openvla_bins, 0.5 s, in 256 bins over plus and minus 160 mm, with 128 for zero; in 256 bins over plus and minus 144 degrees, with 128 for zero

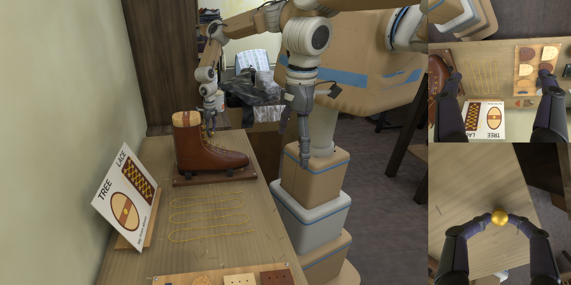R -15 -51 1285, 5 86 51, 43 -48 76, 23, tips 0 -20 145, 0 19 146. L 182 3 575, 5 85 52, 8 51 -86, 126, tips 0 75 146, 0 -74 147. Base. Camera 642, -5 -86 -51

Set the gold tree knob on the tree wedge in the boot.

125 107 111 128 127 127 15 128 128 128 128 127 128 128 128 128 128 128 128 255 128 128 128 128 128 128 128 128 128
